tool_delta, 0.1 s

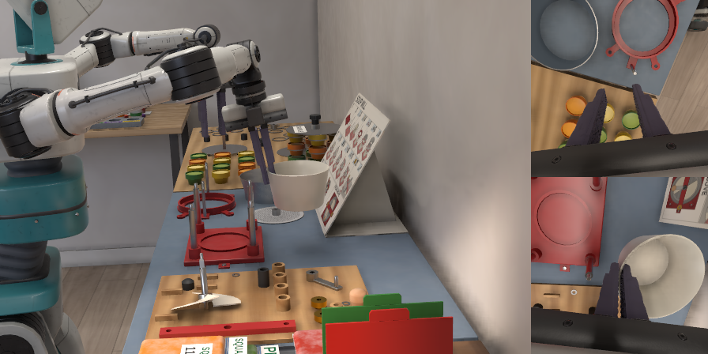R -9 400 1506, 18 98 0, 98 -18 3, 5. L -161 393 1993, 0 100 0, -89 0 -45, 40. Base. Camera 571, -1 26 97, 100 4 0

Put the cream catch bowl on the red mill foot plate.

R514463461500500500495 L500500500 B500500500
